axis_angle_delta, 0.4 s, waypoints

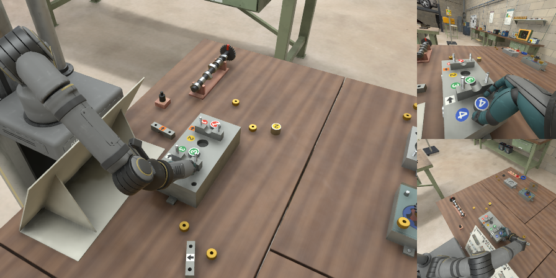R 495 -5 929, -37 43 -82, 76 64 -1, 24, tips 13 14 104, 13 64 105, 6 36 61. Base. Camera 836 -501 1635, -33 63 -70, 88 47 0

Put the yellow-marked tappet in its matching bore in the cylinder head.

position: 0.1 0.2 2.1; rotation: -0.01 0.01 -1.00 1.0; gripper: 2.9; thumb: 0.0 -0.3 0.0; index: 0.0 0.4 0.0; middle: 0.0 0.0 0.0
base: 0.0 0.0 0.0
